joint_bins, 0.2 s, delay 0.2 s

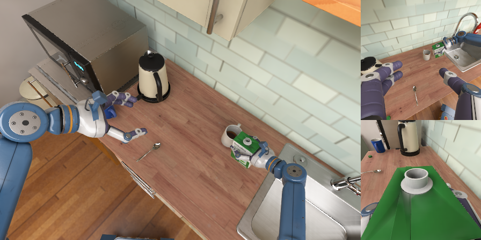R joints 148 47 61 23 -58 1, 684 -469 1083, 68 53 -50, 64 -76 6, 40, tips 0 -37 144, 12 19 146, -12 22 147. L joints 160 -14 45 56 -72 38, 609 -87 1371, 42 -72 -54, -88 -46 -7, 75, tips 0 46 145, 12 -45 147, -12 -46 146. Torso joints 614. Camera 355 -190 1830, 49 -3 -87, 6 -100 6

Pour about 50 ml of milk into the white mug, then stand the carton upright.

109 121 110 143 141 113 51 128 128 128 128 128 128 128 128 128 128 128 128 128 128 128 151 128 128 128 128 128 128 128 128 128 128
